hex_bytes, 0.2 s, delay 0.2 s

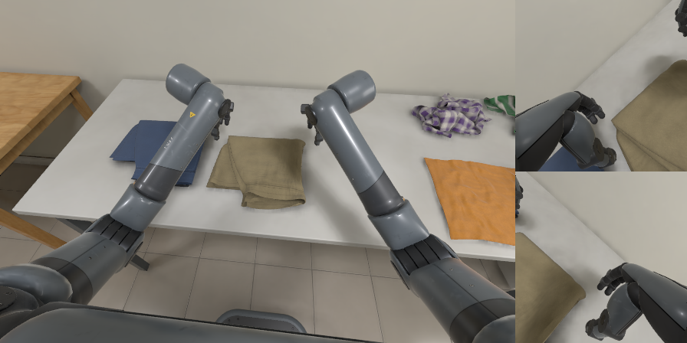R 174 464 500, 0 100 -4, 0 4 100, 57, tips 17 11 124, 27 83 125, 6 84 124, -16 84 121. L -115 468 524, -2 100 -5, -19 -5 -98, 56, tips 17 -11 123, 27 -83 125, 6 -84 124, -16 -84 121. Base. Head 6 53. Camera 1380, 0 80 60, 100 0 0

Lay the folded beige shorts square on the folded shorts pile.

8E58D38AE8257FF8337CE8008008008008008008008008008017F480088F7428AB7D880B7CF80180080080080080080080080080080180C800800800800800800
